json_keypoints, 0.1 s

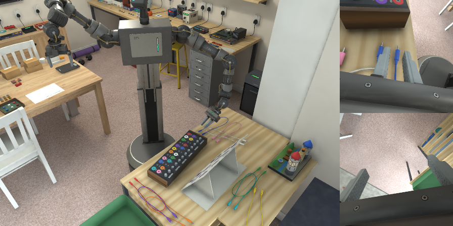R 372 -512 1388, 0 0 -100, 0 100 0, 110. L 418 372 855, 38 -73 -57, -89 -46 0, 24. Base. Camera 1840 -13 2115, -78 8 -62, 11 99 -2
{"right": {"points": [371.8, -512.1, 1508.1, 371.8, -577.1, 1388.1, 371.8, -447.1, 1388.1]}, "left": {"points": [372.4, 458.9, 924.0, 398.0, 361.5, 855.1, 437.1, 381.8, 855.0]}, "base": [0.0, 0.0, 0.000]}

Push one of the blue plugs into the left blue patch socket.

{"right": {"points": [371.9, -512.4, 1508.0, 371.8, -577.3, 1388.0, 371.9, -447.3, 1388.0]}, "left": {"points": [372.7, 450.0, 912.2, 398.3, 352.7, 843.3, 437.3, 373.0, 843.2]}, "base": [0.1, 0.0, 0.000]}
